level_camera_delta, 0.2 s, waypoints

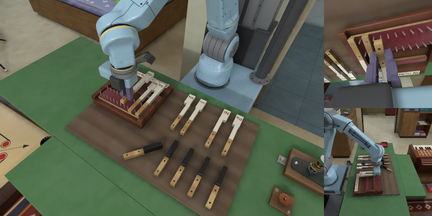R -94 434 415, 0 100 0, -85 1 52, 11. Camera 520, 1 76 65, 100 -1 0

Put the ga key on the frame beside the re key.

R498501501500500500489
